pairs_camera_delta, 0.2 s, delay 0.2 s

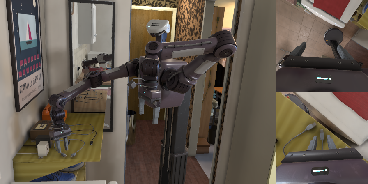R -431 330 1366, 11 99 12, -67 16 -72, 34. L 42 101 1005, -5 96 26, -45 -25 86, 110. Base. Camera 732, 5 -96 -26

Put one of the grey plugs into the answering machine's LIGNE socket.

R: position x=-2 y=+20 z=+5 rotation rx=-0.1 ry=+0.0 rz=+0.4 | L: position x=+0 y=+0 z=+0 rotation rx=-0.1 ry=+0.0 rz=+0.0 | base forward=+0 left=+0 turn_left=+0.0
